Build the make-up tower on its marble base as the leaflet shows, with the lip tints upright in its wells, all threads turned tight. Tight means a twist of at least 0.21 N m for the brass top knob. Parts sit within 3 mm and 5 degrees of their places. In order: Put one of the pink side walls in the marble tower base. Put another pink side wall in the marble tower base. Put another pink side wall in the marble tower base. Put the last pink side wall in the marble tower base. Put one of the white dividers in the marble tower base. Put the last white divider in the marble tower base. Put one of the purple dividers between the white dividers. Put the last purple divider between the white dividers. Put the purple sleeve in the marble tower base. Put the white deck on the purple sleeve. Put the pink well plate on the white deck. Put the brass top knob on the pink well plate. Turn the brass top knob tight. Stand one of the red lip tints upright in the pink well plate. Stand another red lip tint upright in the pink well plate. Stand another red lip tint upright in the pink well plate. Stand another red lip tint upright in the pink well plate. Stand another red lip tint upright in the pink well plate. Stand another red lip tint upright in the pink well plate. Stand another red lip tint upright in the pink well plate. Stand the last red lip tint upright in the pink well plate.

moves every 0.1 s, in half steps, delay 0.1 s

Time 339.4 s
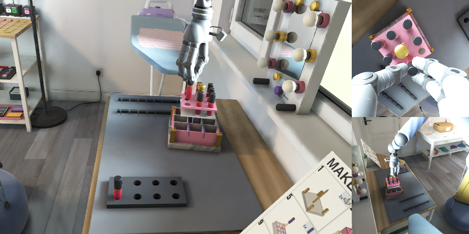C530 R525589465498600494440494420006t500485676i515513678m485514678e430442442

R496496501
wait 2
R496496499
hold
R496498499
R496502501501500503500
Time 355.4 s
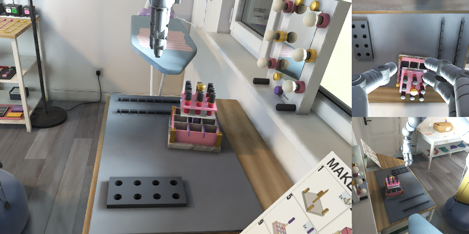C530 R496565456500600500494500600049t500463677i515535678m485535678e408451394

hold
hold
hold
hold
hold
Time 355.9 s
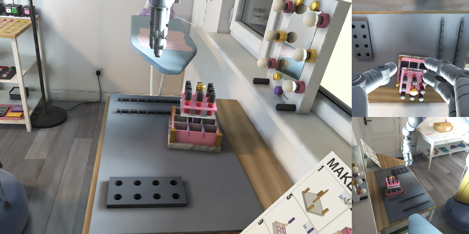C530 R496565456500600500494500600049t500463677i515535678m485535678e408451394

hold
hold
hold
hold
hold
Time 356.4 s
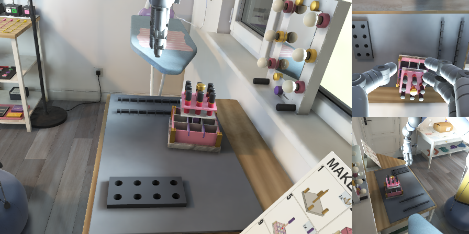C530 R496565456500600500494500600049t500463677i515535678m485535678e408451394

done
